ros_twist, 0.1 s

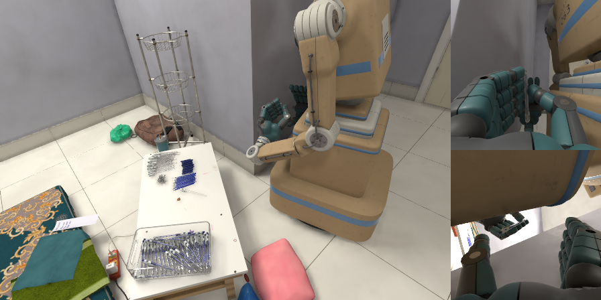R 251 -115 222, 18 84 52, 1 -53 85, 156, tips 0 -96 181, 43 93 184, 14 93 184, -14 93 184, -43 93 184. L 276 18 268, -5 -87 49, -99 11 8, 3, tips 0 16 179, 43 -13 183, 14 -13 183, -14 -13 183, -43 -13 183. Camera -122 1029 847, 48 -64 -60, -83 -54 -9

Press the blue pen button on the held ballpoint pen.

right_twist: {linear: {x: 0.011, y: 0.029, z: 0.069}, angular: {x: 0.00, y: 0.00, z: 0.00}}
right_gripper: {position: 0.156}
right_thumb: {thumb_x: 0.000, thumb_y: 0.000, thumb_z: 0.000}
right_index: {index_x: 0.000, index_y: 0.000, index_z: 0.000}
right_middle: {middle_x: 0.000, middle_y: 0.000, middle_z: 0.000}
right_ring: {ring_x: 0.000, ring_y: 0.000, ring_z: 0.000}
right_little: {little_x: 0.000, little_y: 0.000, little_z: 0.000}
left_twist: {linear: {x: 0.000, y: 0.000, z: 0.000}, angular: {x: 0.00, y: 0.00, z: 0.00}}
left_gripper: {position: 0.000}
left_thumb: {thumb_x: 0.000, thumb_y: 0.000, thumb_z: 0.000}
left_index: {index_x: 0.000, index_y: 0.000, index_z: 0.000}
left_middle: {middle_x: 0.000, middle_y: 0.000, middle_z: 0.000}
left_ring: {ring_x: 0.000, ring_y: 0.000, ring_z: 0.000}
left_little: {little_x: 0.000, little_y: 0.000, little_z: 0.000}
